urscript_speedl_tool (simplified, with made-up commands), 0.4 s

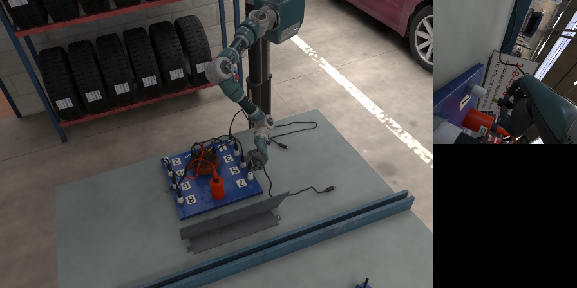R 27 1193 1125, -78 34 -54, 56 -1 -83, 4, tips 17 33 106, 19 59 108, 6 45 63, -10 43 56, -22 42 51. Base. Camera 1283, -6 68 73, 100 9 0

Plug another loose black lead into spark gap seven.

speedl(in_tool([0.009, 0.003, 0.006, 0.00, 0.06, 0.04]), a=5)
rq_move(255)
set_thumb([0.000, 0.000, 0.000])
set_index([0.000, 0.000, 0.000])
set_middle([0.000, 0.000, 0.000])
set_ring([0.000, 0.000, 0.000])
set_little([0.000, 0.000, 0.000])
set_base([0.000, 0.000, 0.000])
